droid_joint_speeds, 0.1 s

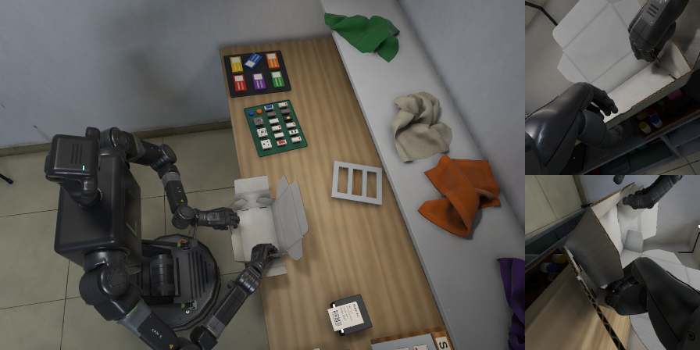R joints 37 42 -61 93 67 -30 -74, 505 -120 846, 66 5 -75, -7 100 1, 0, tips 14 40 124, 21 53 125, 3 52 124, -13 51 121, -28 50 109. L joints 20 22 -73 117 -30 -85 75, 361 24 857, 36 1 -93, -93 0 -36, 24, tips 16 -30 123, 21 -67 125, 4 -71 125, -13 -69 122, -27 -71 109. Torso joints 376. Base. Camera 363 -472 2234, 11 46 -88, 98 -17 3

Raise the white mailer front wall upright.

[0.00, 0.00, 0.00, 0.00, 0.00, 0.00, 0.00, 1.00, 0.000, 0.000, 0.000, 0.000, 0.000, 0.000, 0.000, 0.000, 0.000, 0.000, 0.000, 0.000, 0.000, 0.000, 0.000, 0.00, -0.01, 0.02, -0.15, 0.00, 0.13, 0.06, 0.75, -0.003, -0.017, 0.001, 0.000, 0.017, 0.000, 0.000, 0.000, 0.000, 0.000, 0.024, 0.000, 0.000, 0.027, 0.000, 0.000, 0.000, 0.000, 0.00]
